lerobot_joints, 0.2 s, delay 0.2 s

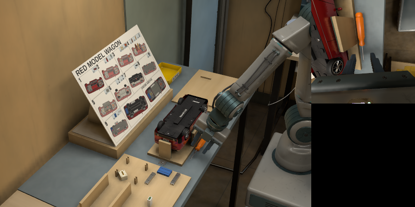R joints -21 -1 22 141 -35 27 163, 355 195 50, 40 0 -92, -92 0 -40, 36. Torso joints 368. Camera -48 1219 983, 40 -72 -57, -88 -48 -2
{"j1.pos": -20.5, "j2.pos": -1.3, "j3.pos": 22.4, "j4.pos": 141.3, "j5.pos": -35.4, "j6.pos": 26.6, "j7.pos": 162.9, "grip.pos": 33, "t1.pos": 368.2}

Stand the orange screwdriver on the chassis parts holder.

{"j1.pos": -20.0, "j2.pos": 2.2, "j3.pos": 21.9, "j4.pos": 141.8, "j5.pos": -42.9, "j6.pos": 24.3, "j7.pos": 170.2, "grip.pos": 11, "t1.pos": 368.2}
